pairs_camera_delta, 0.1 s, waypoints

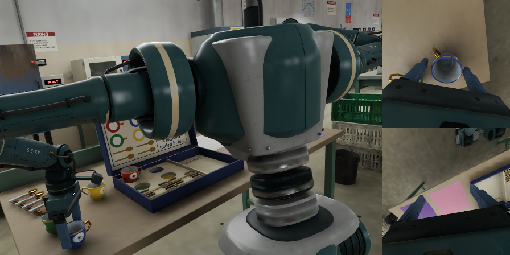R 359 -138 1003, 10 97 24, -90 19 -40, 110. L -310 273 726, 9 97 24, 11 23 -97, 86. Base. Camera 449, -10 -97 -24

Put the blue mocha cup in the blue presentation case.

R: position x=+0 y=+0 z=+0 | L: position x=+0 y=+2 z=+1 rotation rx=+0.1 ry=+0.0 rz=-0.4 | base forward=+0 left=+0 turn_left=+0.0
